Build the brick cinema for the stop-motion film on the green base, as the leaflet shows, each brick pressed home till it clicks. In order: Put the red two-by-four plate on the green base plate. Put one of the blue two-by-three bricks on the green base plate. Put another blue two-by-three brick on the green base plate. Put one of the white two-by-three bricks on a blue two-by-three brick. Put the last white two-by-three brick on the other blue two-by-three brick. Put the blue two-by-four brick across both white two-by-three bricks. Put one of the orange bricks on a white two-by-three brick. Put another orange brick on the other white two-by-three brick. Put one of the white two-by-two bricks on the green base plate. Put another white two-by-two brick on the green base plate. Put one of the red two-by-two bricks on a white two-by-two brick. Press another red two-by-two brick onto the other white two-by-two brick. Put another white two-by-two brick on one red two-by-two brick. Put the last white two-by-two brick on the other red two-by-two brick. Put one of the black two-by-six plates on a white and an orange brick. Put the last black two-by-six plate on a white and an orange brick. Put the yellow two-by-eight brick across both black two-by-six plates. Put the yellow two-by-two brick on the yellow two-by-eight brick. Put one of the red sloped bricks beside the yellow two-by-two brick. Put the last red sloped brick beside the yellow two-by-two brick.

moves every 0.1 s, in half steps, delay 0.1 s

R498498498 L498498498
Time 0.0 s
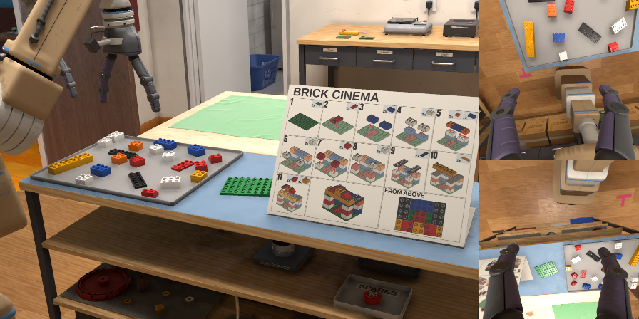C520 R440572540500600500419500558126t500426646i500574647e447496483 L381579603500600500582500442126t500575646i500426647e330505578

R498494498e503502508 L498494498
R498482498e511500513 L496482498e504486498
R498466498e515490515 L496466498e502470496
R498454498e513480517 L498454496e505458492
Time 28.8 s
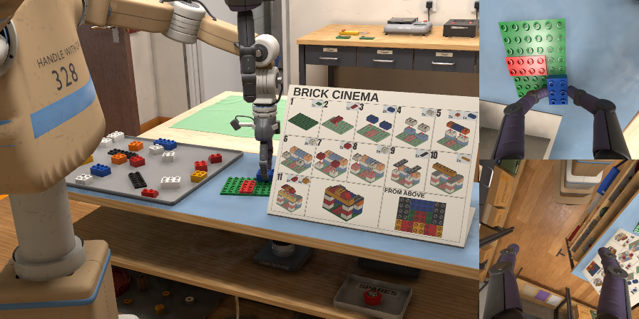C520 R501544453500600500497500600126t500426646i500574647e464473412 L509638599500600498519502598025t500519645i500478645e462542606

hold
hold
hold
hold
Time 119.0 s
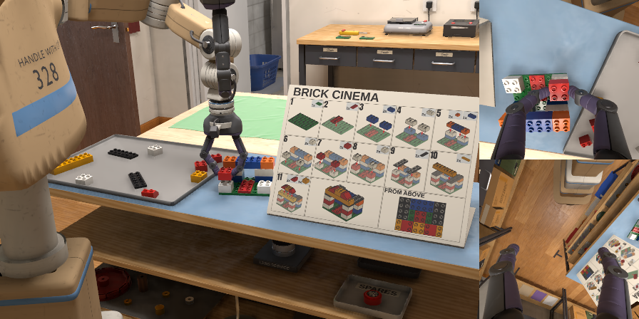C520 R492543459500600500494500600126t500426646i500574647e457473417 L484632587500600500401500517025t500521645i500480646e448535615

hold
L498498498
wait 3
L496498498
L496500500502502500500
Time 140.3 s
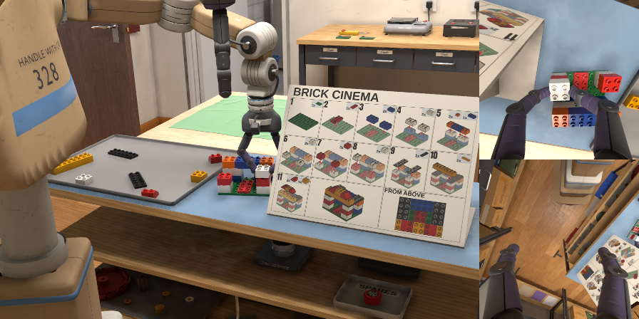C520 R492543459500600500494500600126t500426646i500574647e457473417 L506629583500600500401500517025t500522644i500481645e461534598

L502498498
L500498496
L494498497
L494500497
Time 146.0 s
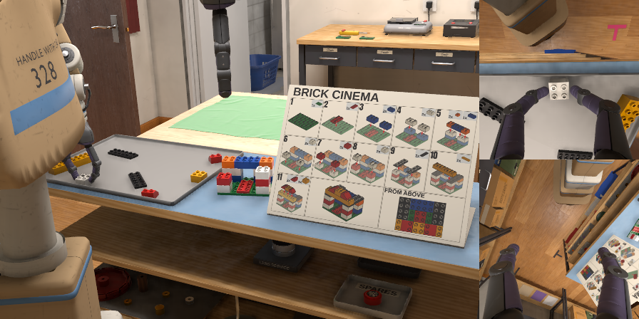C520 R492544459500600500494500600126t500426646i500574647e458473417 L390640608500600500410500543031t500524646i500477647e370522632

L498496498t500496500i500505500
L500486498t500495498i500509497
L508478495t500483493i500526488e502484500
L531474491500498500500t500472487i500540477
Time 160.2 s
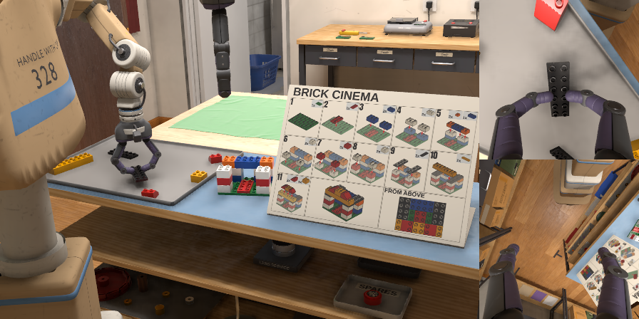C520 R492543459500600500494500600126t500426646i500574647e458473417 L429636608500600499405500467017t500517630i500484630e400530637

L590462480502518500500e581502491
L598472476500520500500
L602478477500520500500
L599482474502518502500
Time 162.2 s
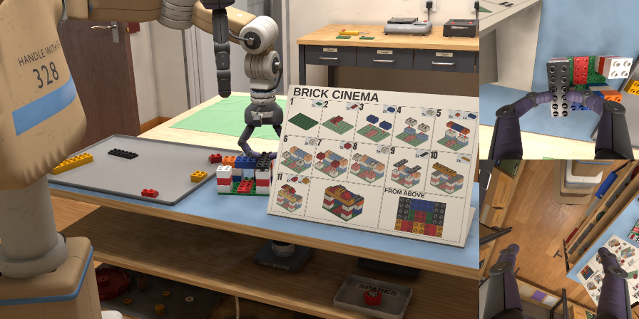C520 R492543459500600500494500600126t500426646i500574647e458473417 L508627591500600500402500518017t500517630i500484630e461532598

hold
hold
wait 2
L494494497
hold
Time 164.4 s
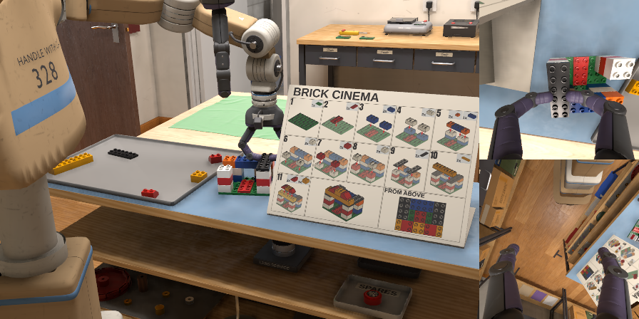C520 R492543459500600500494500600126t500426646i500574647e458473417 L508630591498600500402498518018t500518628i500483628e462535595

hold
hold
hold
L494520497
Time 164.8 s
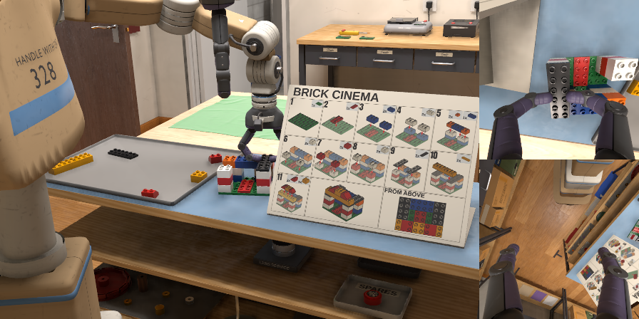C520 R492543459500600500494500600126t500426646i500574647e458473417 L508630591498600500402498518018t500518627i500483627e462535595

hold
L494518497t500496500i500507500
L494506496t500499500i500502500
L494494496t500501500i500499500
L494492497
L492488499
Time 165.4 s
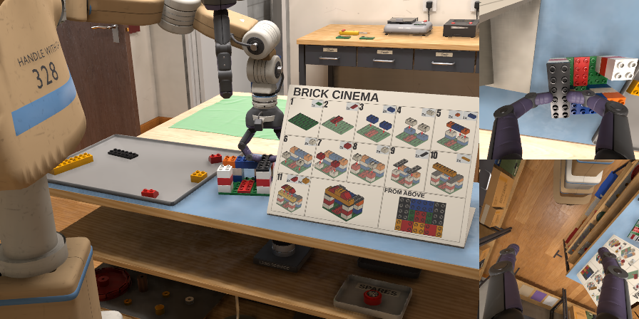C520 R493544459500600500494500600126t500426646i500574647e458473417 L509629591498600500402498518019t500519628i500483627e462534596

L488476499
L484466505500498500500
L464468521500492500500t500501501i500499501
L439476537500484500500t500501503i500497503e460478569
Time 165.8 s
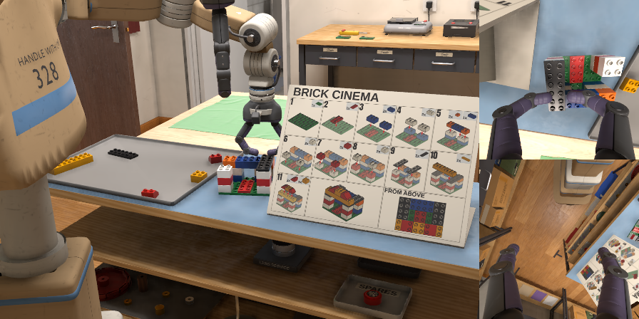C520 R492543459500600500494500600126t500426646i500574647e458473417 L505624593498600500401498516020t500519627i500482627e458531603

L413488555498474500500i500498503
L396498565498468500500
L392504569500466500500
L392508569500466500500
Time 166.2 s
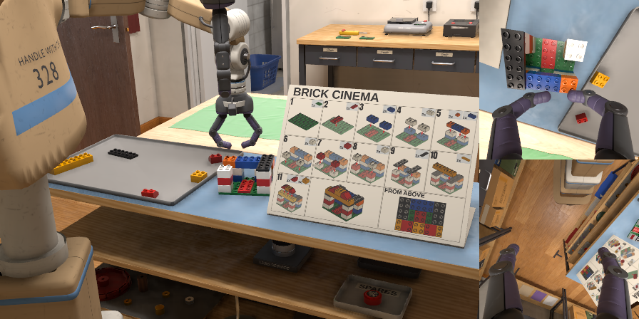C520 R492543459500600500494500600126t500426646i500574647e458473417 L485624607499600500400499494023t500520630i500480630e440529623

L396508567500466500500
L392508569500466502500
L390508571500466502500
L392508567500466500500
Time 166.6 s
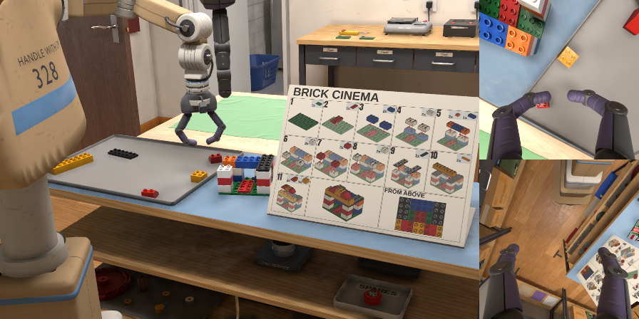C520 R492543459500600500494500600126t500426646i500574647e458473417 L462626622499600500405499469023t500520630i500480630e417529634

L394508567500466500500
L392508571500464500500
L394508569500466500500
L390510571500466500500
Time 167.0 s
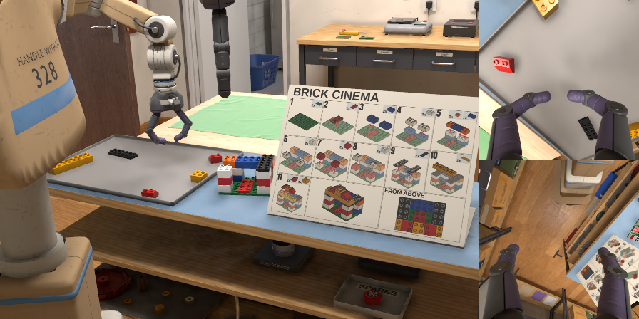C520 R492543459500600500494500600126t500426646i500574647e458473417 L439629637500600499416499445023t500520630i500480630e396526637

Re501500508 L392510569500466500500e420490493
L394508567502466500500
L400510564502468500500
L407514558500472500500
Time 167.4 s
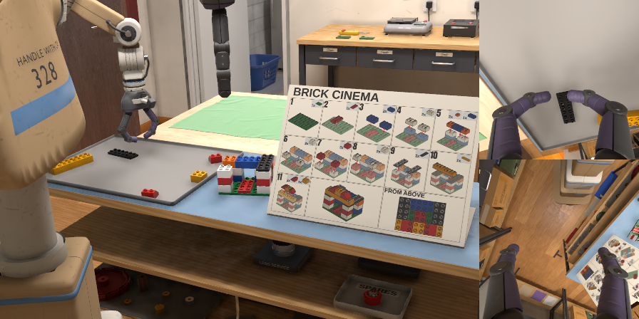C520 R492543459500600500494500600126t500426646i500574647e458473417 L419631651500600500431499428023t500520630i500480630e383525636

L428518546500478500500
L451518532502484500500
L473516514
L488514503
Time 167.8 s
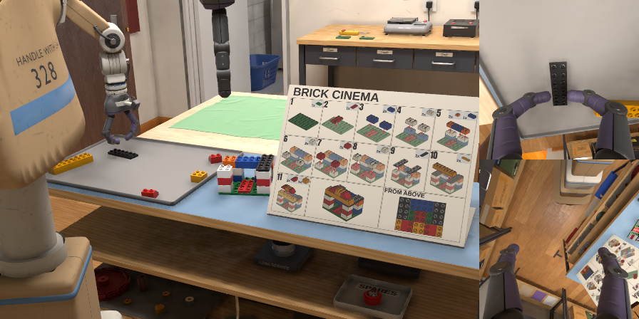C520 R492543459500600500494500600126t500426646i500574647e458473417 L405636660500600499442499418023t500520630i500480630e378524635

L496506498
hold
hold
hold
hold
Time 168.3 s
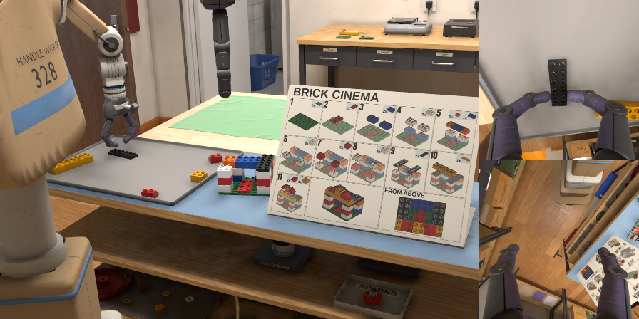C520 R492543459500600500494500600126t500426646i500574647e458473417 L405637660500600500442500419023t500520630i500480630e379524635

L500498498
L502498498
L502498496
hold
hold
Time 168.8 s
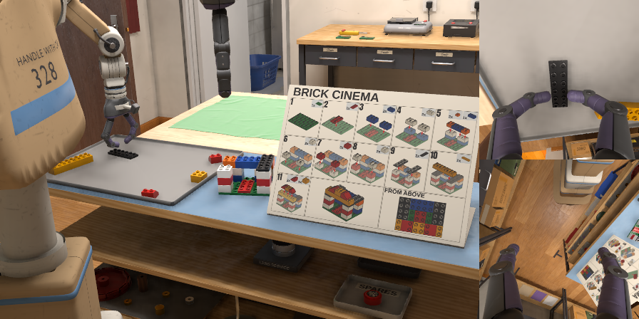C520 R492543459500600500494500600126t500426646i500574647e458473417 L406638660500600500442500419023t500520630i500480630e379524635

hold
L498506500
L498516500
L498522498
L498522498
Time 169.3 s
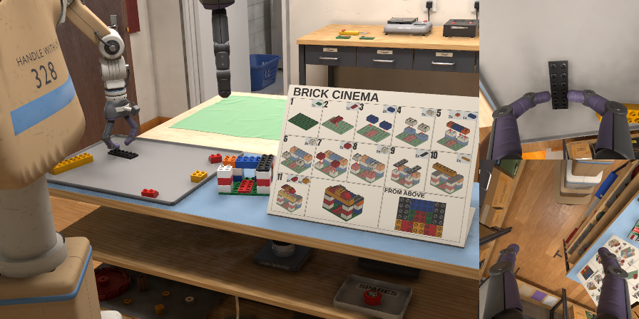C520 R492543459500600500494500600126t500426646i500574647e458473417 L406640660500600500442500419023t500520630i500480630e382526636

L498514498e526502506
L498506498e520498504
hold
hold
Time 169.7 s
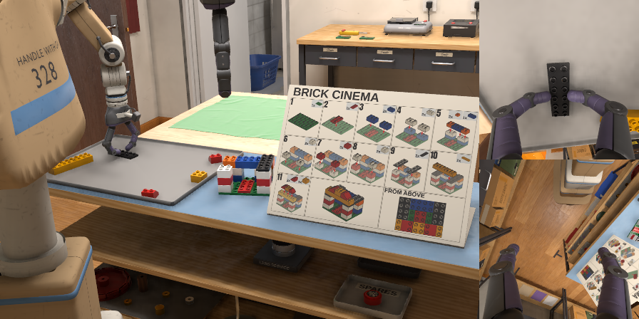C520 R492543459500600500494500600126t500426646i500574647e458473417 L406644660499600500442499419023t500520630i500480630e386526637

hold
Lt500494500i500505500
hold
Li500505500
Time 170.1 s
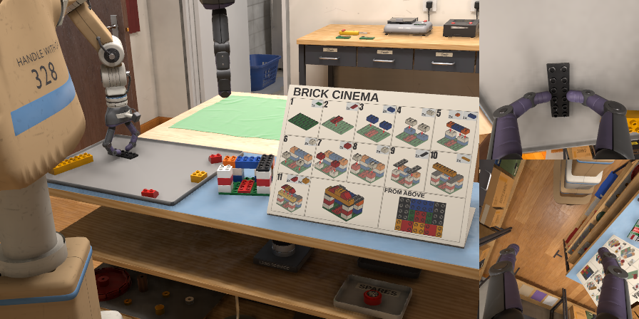C520 R492543459500600500494500600126t500426646i500574647e458473417 L406644660500600500442500419017t500516630i500483631e386526637

Lt500501499i500501499
L498498498t500499498i500504498
Lt500497497i500507496
L498496498t500495497i500508496
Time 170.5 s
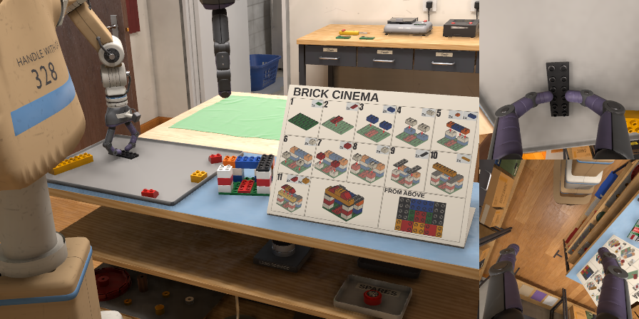C520 R492543459500600500494500600126t500426646i500574647e458473417 L406644660500600500442500419017t500517630i500483630e386526637

L500488496
L505478492
L522474478500506500500
L541474461500512500500
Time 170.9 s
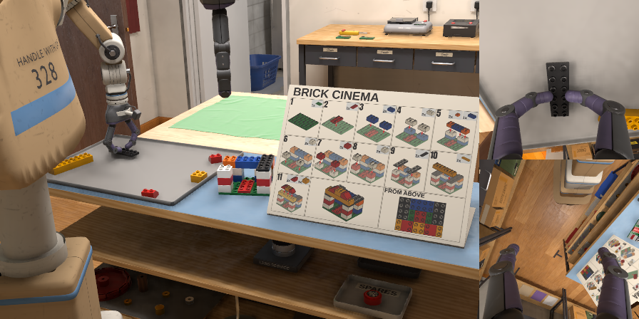C520 R492543459500600500494500600126t500426646i500574647e458473417 L408641658500600500441500420017t500517630i500483630e384525636

L561474447500522500500
L574474436500532500500
L582474429500536500500
L585476427500536500500
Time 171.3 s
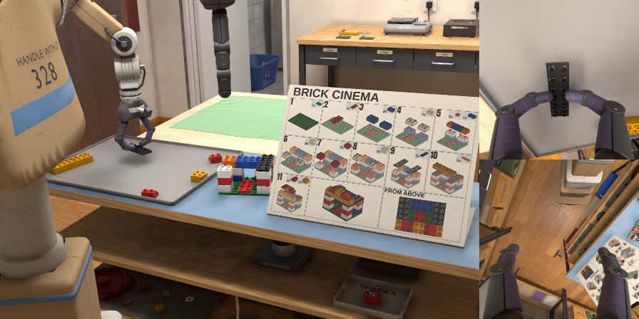C520 R492543459500600500494500600126t500426646i500574647e458473417 L423636646500600500425500433017t500517630i500483630e387525637

L584478429498536500500
L582478431498536500500
L582476429500536500500
L585476427500536500500
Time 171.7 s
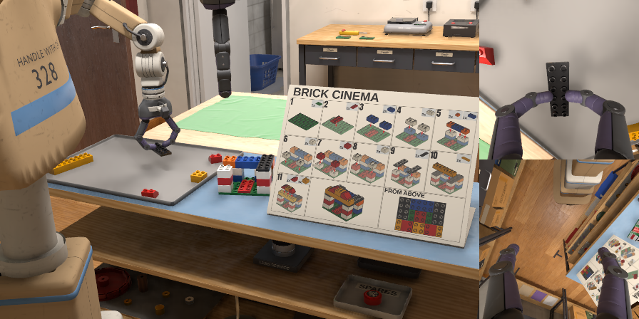C520 R492543459500600500494500600126t500426646i500574647e458473417 L441631631500600500410500456017t500517630i500483630e399528637

L585476427500536500500
L582476431500536500500e592506484
L582476429500538500500
L582476429500536500500
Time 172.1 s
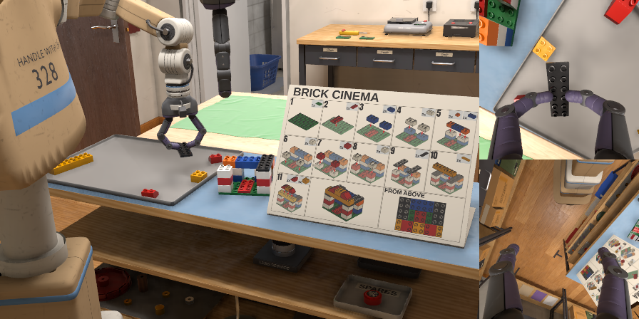C520 R492543459500600500494500600126t500426646i500574647e458473417 L460627616500600500402500482017t500517630i500483630e417530634

L585478427500536500500
L584478429500536500500
L576484434500534500500
L565490439500530500500
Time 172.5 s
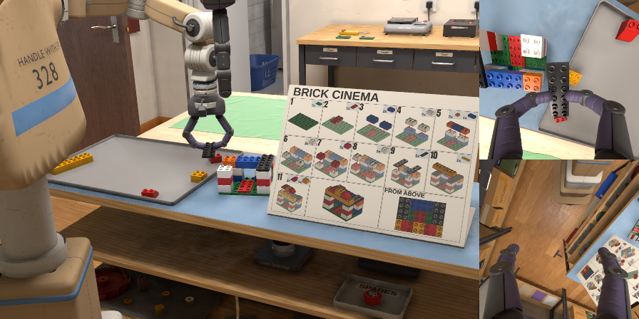C520 R492543459500600500494500600126t500426646i500574647e457473417 L478623602500600500400500508017t500517630i500483630e436530625

L546502456500520498500
L524512476500510498500
L509516491
L500516496
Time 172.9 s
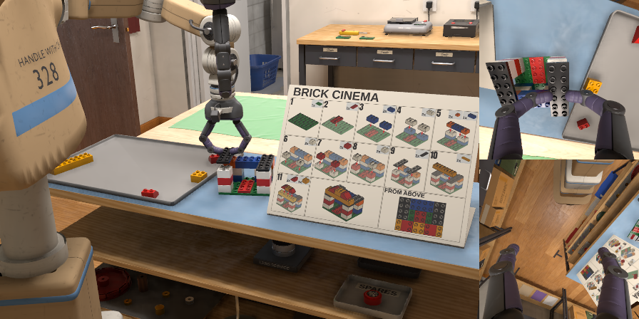C520 R492543459500600500494500600126t500426646i500574647e457473417 L485626595500600500402500518017t500517630i500483630e444532619

L498510498
hold
hold
hold
hold
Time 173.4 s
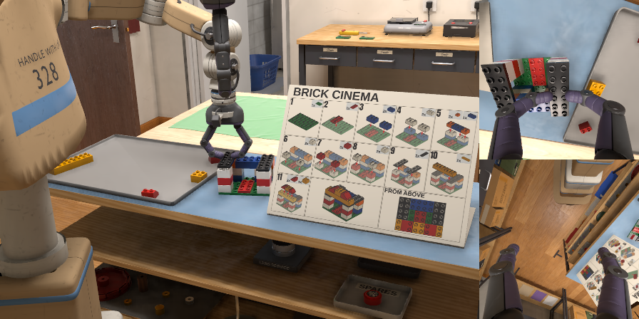C520 R492543459500600500494500600126t500426646i500574647e457473417 L485627595500600500402500518017t500517630i500483630e444533619

hold
L496498498
hold
L496496498
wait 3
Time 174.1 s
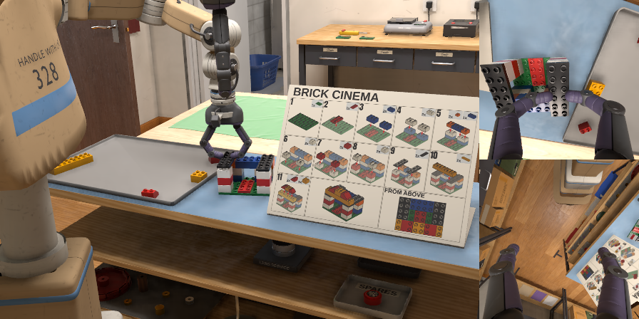C520 R492543459500600500494500600126t500426646i500574647e457473417 L485627595500600500402500518017t500517630i500483630e444533619

L496498496
L496500498
L496498500
L500498500
L502498498
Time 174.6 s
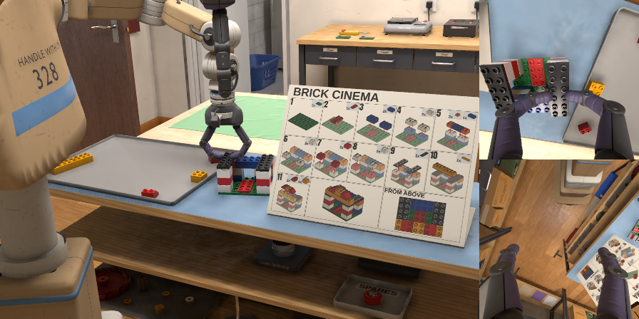C520 R492543459500600500494500600126t500426646i500574647e457473417 L485628596500600500402500518017t500517630i500483630e444533619

L499498494
L495498492
L494498496
L496502500
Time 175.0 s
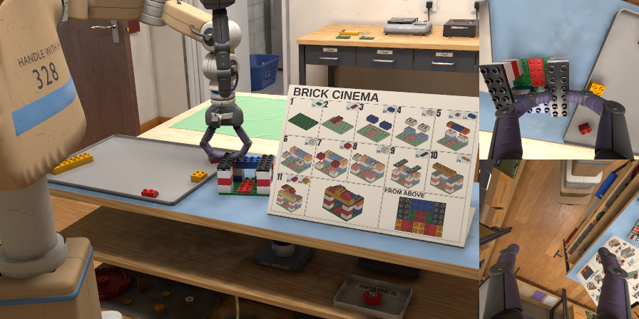C520 R492543459500600500494500600126t500426646i500574647e457473417 L485628595500600500402500518017t500517630i500483630e444533619

L498516502
L498530502
L498528502
hold
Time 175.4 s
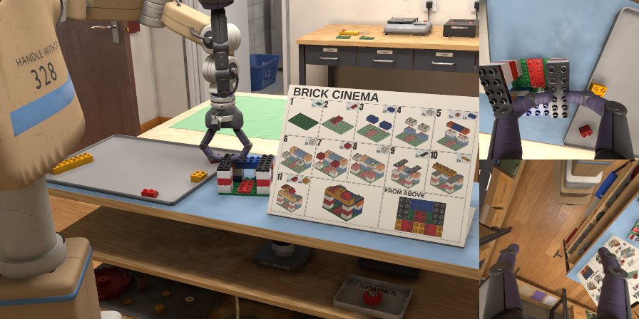C520 R492543459500600500494500600126t500426646i500574647e458473417 L485630595501600500402501518018t500518627i500483628e444534619

hold
hold
hold
L496506502t500496501i500506500
L496496502t500499500i500502500e504492498
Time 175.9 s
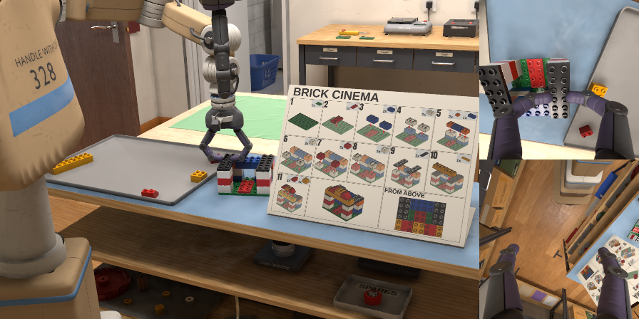C520 R492544459500600500494500600126t500426646i500574647e458473417 L485630595500600500402500518018t500518627i500483628e444534619

L496492502t500501499i500499499
L496490502t500502499i500499499
L496480500
L496472498t500501500
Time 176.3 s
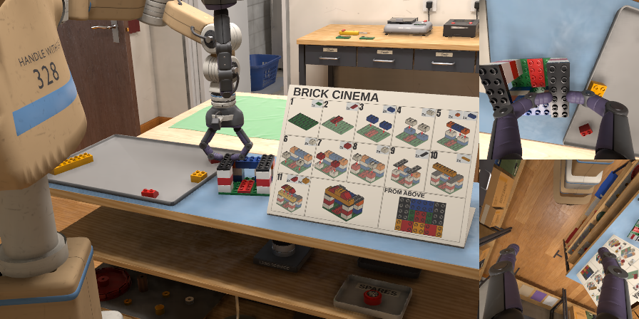C520 R492543459500600500494500600126t500426646i500574647e457473417 L485629596500600500402500518020t500519627i500483628e444532619

L498468496502500500500t500501501i500499501
L498470498t500501502i500498502
L498480498t500502502i500497502
L498492498
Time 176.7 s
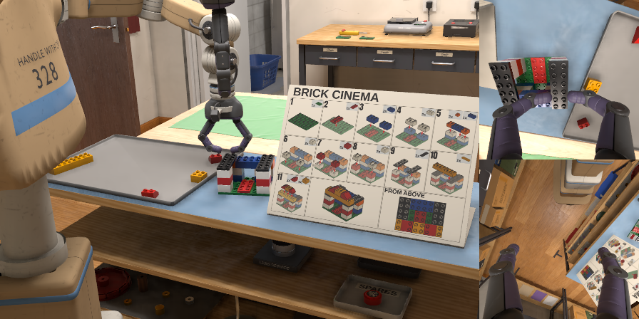C520 R492543459500600500494500600126t500426646i500574647e458473417 L485623595500600501402500518022t500520628i500481629e443530620

Lt500501501i500498501
hold
Li500499501
Lt500506506i500493506
Lt500520514i500477515
Lt500538517i500459517
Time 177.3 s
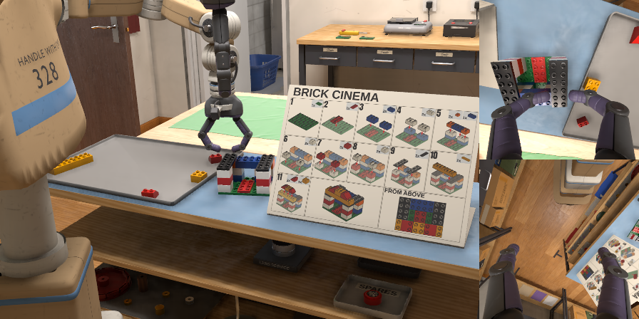C520 R492543459500600500494500600126t500426646i500574647e458473417 L485623595500600501402500518032t500525633i500476634e444530620

Lt500540511i500455510
Lt500530503
Lt500518498i500484498
hold
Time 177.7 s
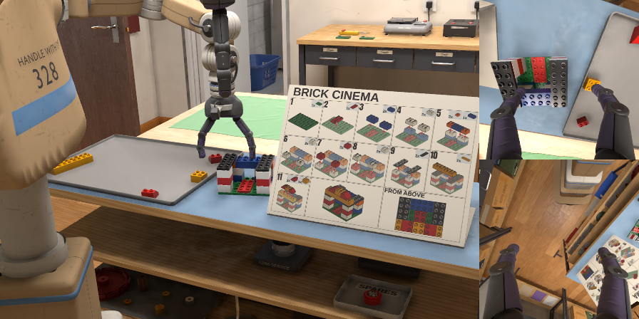C520 R492543459500600500494500600126t500426646i500574647e458473417 L485623595500600501402500518122t500568647i500429648e444530620

hold
L494488499t500496500i500506500
L488480501t500485500i500512500
L467482509500502500500t500487500i500511500
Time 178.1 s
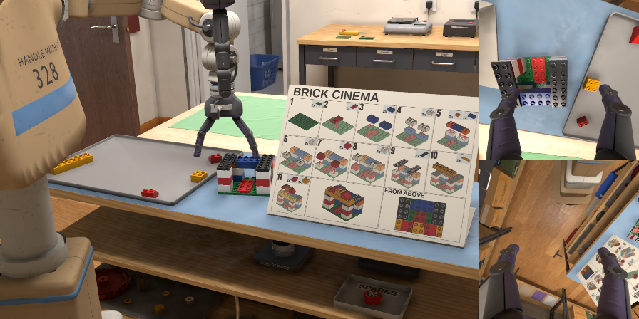C520 R492543459500600500494500600126t500426646i500574647e458473417 L484622596500600501402500518125t500572646i500430647e443529621

L444488519500504500500t500490499i500510499
L423496530500508500500t500495500i500511500
L411500532500512502500t500495500i500511500
L403504534500514502500t500495500i500512500
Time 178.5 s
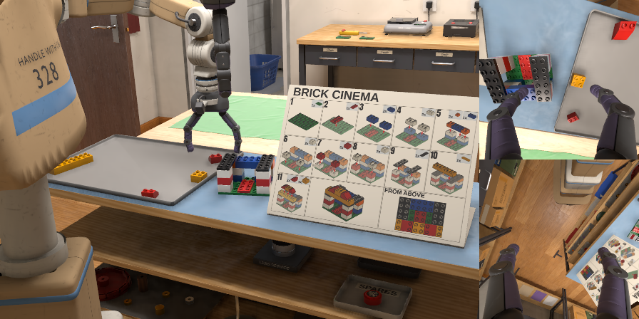C520 R492543459500600500494500600126t500426646i500574647e458473417 L471620601500600501403500523097t500558646i500444647e430529629

L407504534498512500500t500494500i500511500
L407504534498512500500t500493500i500511500
L405506536500514502500t500492500i500512500
L405506536500514502500t500492500i500512500
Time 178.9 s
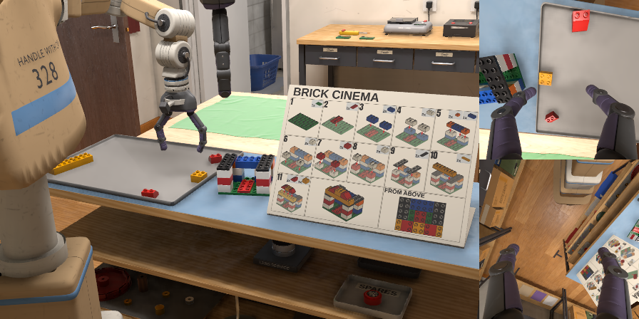C520 R492543459500600500494500600126t500426646i500574647e458473417 L452622609501600500405501532077t500550646i500457647e410528636

L405506536500514502500t500492500i500511500
L405506534500512500500t500492500i500505500
L405506534500512500500t500492500i500504500
Re501500506 L405504536500514500500t500493500i500501500e399486487
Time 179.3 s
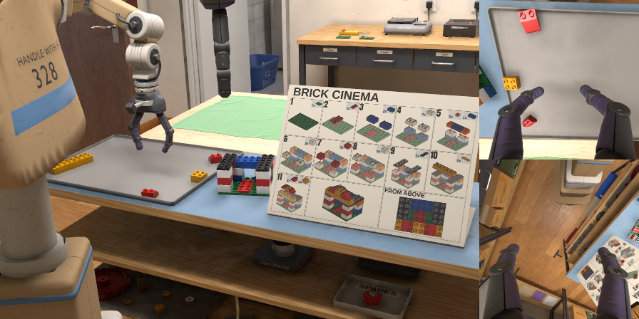C520 R492543459500600500494500600126t500426646i500574647e458473417 L431624617500600500409500541056t500540646i500468647e388525637

L407504534500514502500t500498500i500508499e402490477
L407504534500512500500t500496500i500501500e410484474
L405506536500512500500t500498500i500501500e414478469
L407504534500514500500t500495499i500504499e425482465
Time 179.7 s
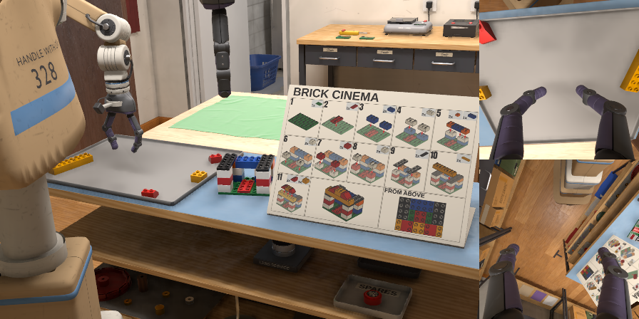C520 R492543459500600500494500600126t500426646i500574647e458473417 L411625625500600500413500550047t500535646i500472647e367521631

L407504536502514500500t500496500i500499500
L405506536502514500500t500497500
L407506534500514500500
L409508532500514500500e455488466
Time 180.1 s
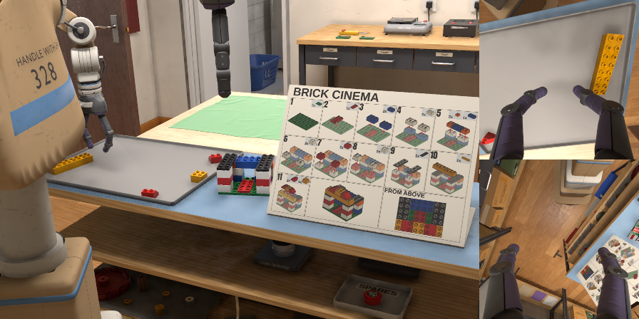C520 R492543459500600500494500600126t500426646i500574647e458473417 L392627633500600500419500558043t500531646i500471646e354516623

L409512532500512500500i500499500e466496473
L428516526502510500500e477502482
L448518518502506500500e489510491
L473518508
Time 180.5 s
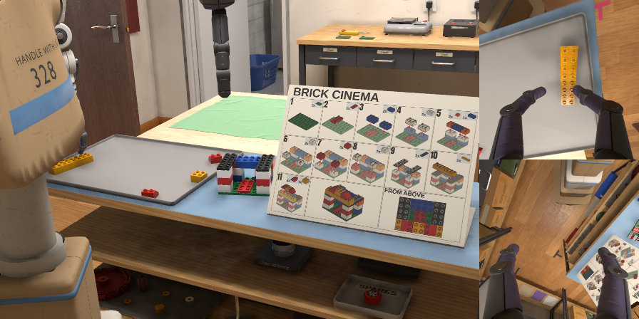C520 R492543459500600500494500600126t500426646i500574647e458473417 L375631639500600500424501565044t500530646i500470647e348517619

L490514501
L498506498
hold
L498496498500502500500
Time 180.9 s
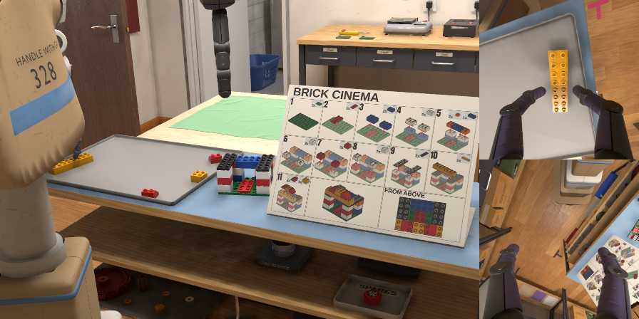C520 R492543459500600500494500600126t500426646i500574647e458473417 L373634640500600500424500565044t500530646i500470647e348518619

hold
hold
L500498500
hold
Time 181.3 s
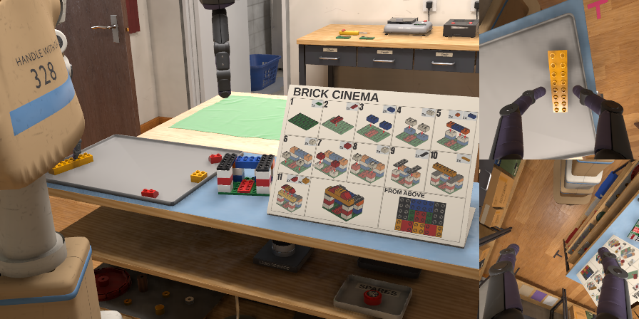C520 R492543459500600500494500600126t500426646i500574647e458473417 L373633640500600500425500566044t500530646i500470647e348518619

L498502498
L498512498
L500520498t500495500i500505500
L500524498
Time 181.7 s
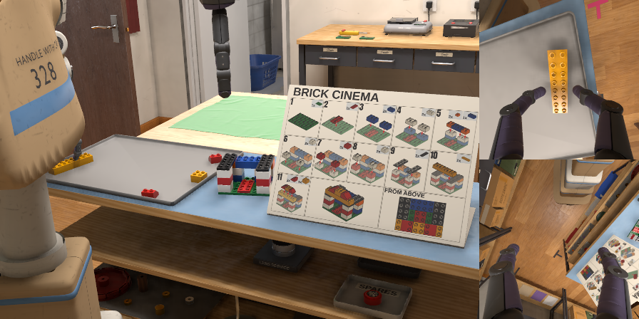C520 R492543459500600500494500600126t500426646i500574647e458473417 L373636640500600500425500566044t500530646i500470647e349520620

L498520498t500495500i500505500
L498510498t500495500i500505500
L496502498t500495500i500505500
Lt500495500i500505500
